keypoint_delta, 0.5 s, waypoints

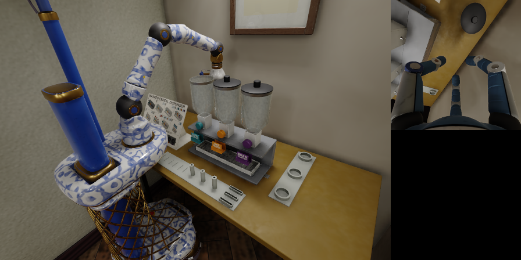R 100 424 1109, 1 100 5, 67 -4 74, 45, tips 0 -30 147, 26 15 146, -26 15 147. Base. Camera 716, -4 52 85, 100 8 0

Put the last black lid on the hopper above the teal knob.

R453668591503498494497502487t500501500i500500500m501500500 B500500500
